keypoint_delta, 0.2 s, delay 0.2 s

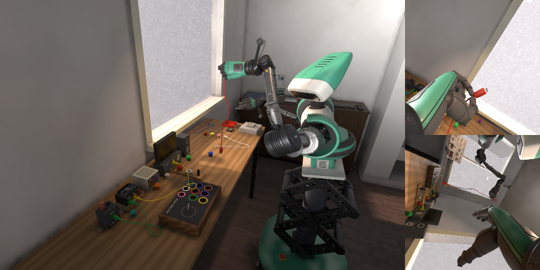R 251 452 1452, -98 14 -11, 6 -35 -94, 96, tips 15 -12 123, 21 106 124, 4 106 125, -13 107 122, -28 104 102. L 108 154 1075, -25 37 89, 97 12 22, 0, tips 17 -38 107, 19 -53 108, 6 -44 65, -10 -42 57, -21 -41 52. Base. Camera 746, 0 41 91, 100 0 0

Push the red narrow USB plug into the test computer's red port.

Rt500500500i500500500m500500500r500500500l500500500 L500500500504500501496499499t501495498i501504498m500500500r500500500l500500500 B512508508
